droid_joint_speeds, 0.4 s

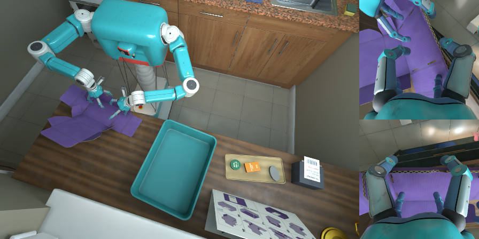R joints 89 42 -76 103 90 -85 47, 444 -99 48, 0 2 -100, 85 53 1, 106, tips 0 -60 123, 59 0 123, 0 60 123, -60 0 123. L joints 63 44 -53 101 92 -52 52, 487 22 69, 8 -77 -64, -99 2 -15, 126, tips 0 56 122, 32 0 123, 0 -83 119, -72 0 125. Torso joints 304. Base. Camera 889 499 991, -41 -9 -91, -23 97 1

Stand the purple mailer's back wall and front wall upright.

[-0.09, -0.05, -0.06, -0.05, -0.11, 0.07, -0.02, 0.16, 0.000, 0.000, 0.000, 0.000, 0.000, 0.000, 0.000, 0.000, 0.000, 0.000, 0.000, 0.000, 0.00, 0.00, 0.00, 0.00, 0.00, 0.00, 0.00, 0.01, 0.000, 0.000, 0.000, 0.000, 0.000, 0.000, 0.000, 0.000, 0.000, 0.002, 0.000, 0.004, 0.000, 0.000, 0.000, 0.000]
